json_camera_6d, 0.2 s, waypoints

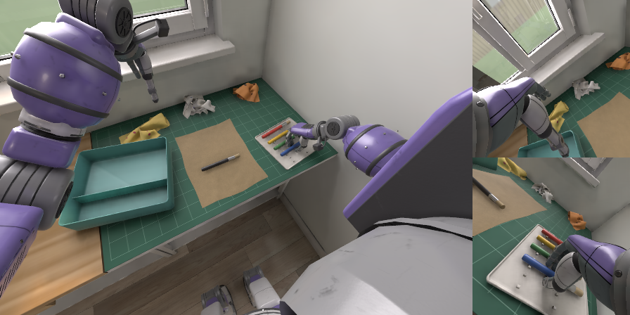R 234 -45 728, 0 55 84, -58 -68 44, 22, tips 15 28 124, 24 66 125, 6 64 125, -10 40 66. L -230 -196 485, 0 55 83, 40 77 -51, 96, tips 15 12 123, 21 -106 124, 4 -106 125, -13 -107 122. Base. Head -23 56. Camera 601, 0 -55 -83
{"right": {"position": [0.234, -0.045, 0.728], "rotation": [-0.812, 0.487, -0.321, -0.583, -0.681, 0.443], "gripper": 0.022, "thumb": [0.015, 0.028, 0.124], "index": [0.024, 0.066, 0.125], "middle": [0.006, 0.064, 0.125], "ring": [-0.010, 0.040, 0.066]}, "left": {"position": [-0.230, -0.196, 0.485], "rotation": [0.918, -0.332, 0.217, 0.397, 0.765, -0.507], "gripper": 0.096, "thumb": [0.015, 0.012, 0.123], "index": [0.021, -0.106, 0.124], "middle": [0.004, -0.106, 0.125], "ring": [-0.013, -0.107, 0.122]}, "base": [0.000, 0.000, 0.000], "head": [-0.409, 0.983]}

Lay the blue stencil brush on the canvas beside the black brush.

{"right": {"position": [0.234, -0.044, 0.729], "rotation": [-0.812, 0.486, -0.323, -0.583, -0.678, 0.448], "gripper": 0.014, "thumb": [0.015, 0.033, 0.124], "index": [0.024, 0.061, 0.125], "middle": [0.006, 0.060, 0.126], "ring": [-0.010, 0.040, 0.065]}, "left": {"position": [-0.230, -0.197, 0.485], "rotation": [0.918, -0.332, 0.217, 0.397, 0.765, -0.507], "gripper": 0.096, "thumb": [0.015, 0.012, 0.123], "index": [0.021, -0.106, 0.124], "middle": [0.004, -0.106, 0.125], "ring": [-0.013, -0.107, 0.122]}, "base": [0.000, 0.000, 0.000], "head": [-0.409, 0.983]}
